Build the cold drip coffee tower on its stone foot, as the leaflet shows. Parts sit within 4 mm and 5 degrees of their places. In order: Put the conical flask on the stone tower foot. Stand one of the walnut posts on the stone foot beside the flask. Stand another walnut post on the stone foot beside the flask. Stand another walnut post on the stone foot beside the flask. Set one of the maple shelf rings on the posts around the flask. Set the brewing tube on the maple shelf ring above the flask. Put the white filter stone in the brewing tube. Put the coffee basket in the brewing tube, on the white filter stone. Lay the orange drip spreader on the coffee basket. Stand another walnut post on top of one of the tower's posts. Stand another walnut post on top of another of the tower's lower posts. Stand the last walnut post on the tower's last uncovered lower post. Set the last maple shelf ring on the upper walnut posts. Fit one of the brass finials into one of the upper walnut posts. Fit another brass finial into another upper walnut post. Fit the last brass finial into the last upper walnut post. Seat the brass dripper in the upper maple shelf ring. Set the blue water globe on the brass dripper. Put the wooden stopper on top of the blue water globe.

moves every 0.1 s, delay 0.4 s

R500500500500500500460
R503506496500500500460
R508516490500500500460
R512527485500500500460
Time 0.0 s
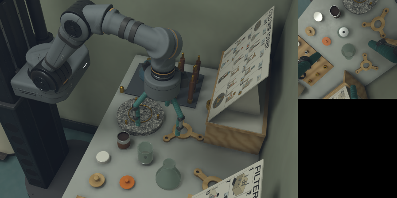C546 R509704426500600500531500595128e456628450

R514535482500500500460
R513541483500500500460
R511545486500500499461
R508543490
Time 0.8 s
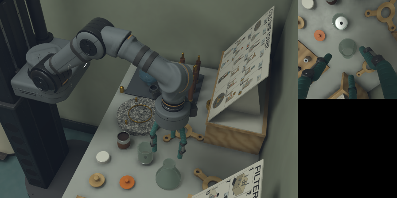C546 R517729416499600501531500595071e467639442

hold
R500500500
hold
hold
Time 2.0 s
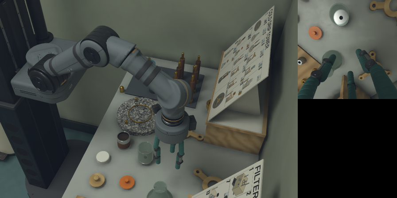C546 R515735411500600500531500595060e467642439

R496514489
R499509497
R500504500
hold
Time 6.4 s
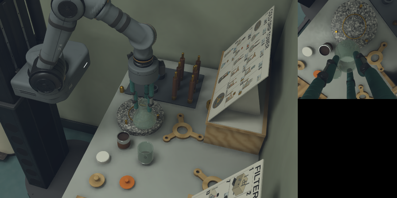C546 R495729473500600499531501595042e446622468

R498512509
R500507502
hold
hold
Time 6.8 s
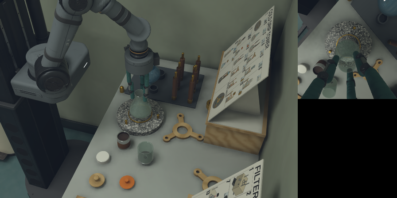C546 R492736489500600499531501595042e450623476

hold
R500501500
R500503500
R501505500
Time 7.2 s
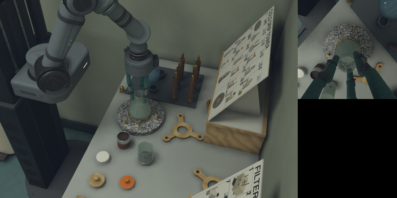C546 R492738489500600500531500595042e451624476

R501505500
R500505500
R500506500
R500505500
R500503500
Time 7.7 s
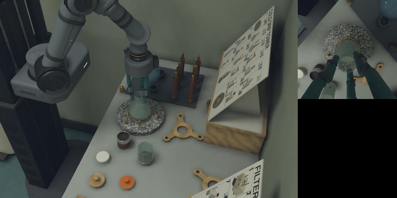C546 R492740489500600500531500595042e452625477

R500501500
hold
R500500500
R500500500500500500511
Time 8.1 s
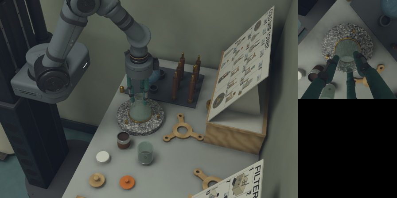C546 R492742489500600500531500595042e453625477

hold
hold
hold
hold
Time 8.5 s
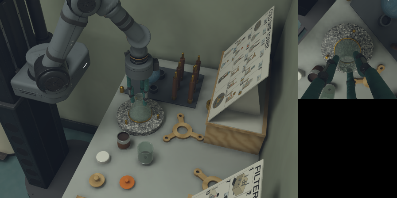C546 R492743489500600500531500595044e453625477

hold
R500487500
R502473501
R509467507
R518468513
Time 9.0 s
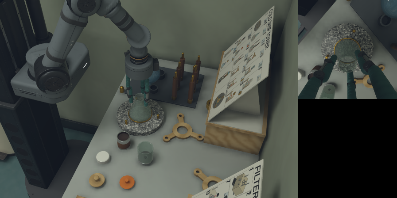C546 R492743489500600500531500595053e453625477

R529472521
R537476526
R541482529
R542487531e534514521
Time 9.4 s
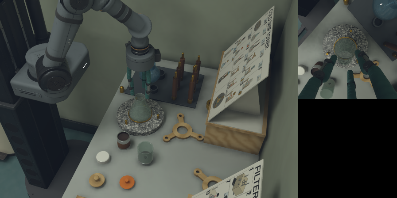C546 R496730492500600500531500595053e450622476

R543492531
R542497530
R535505524
R524511517
